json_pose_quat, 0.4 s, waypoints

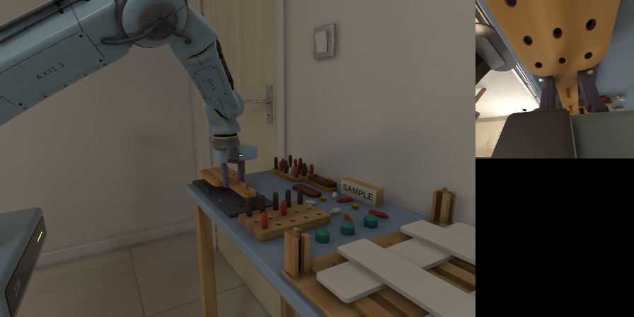R 603 132 46, 0 -1 -100, 100 2 0, 31. Base. Camera 341 -554 278, 38 90 -23, 92 -40 -4
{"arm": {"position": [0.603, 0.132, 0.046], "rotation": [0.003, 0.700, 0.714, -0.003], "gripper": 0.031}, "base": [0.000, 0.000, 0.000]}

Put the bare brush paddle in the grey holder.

{"arm": {"position": [0.601, 0.132, 0.040], "rotation": [0.001, 0.700, 0.714, -0.003], "gripper": 0.001}}
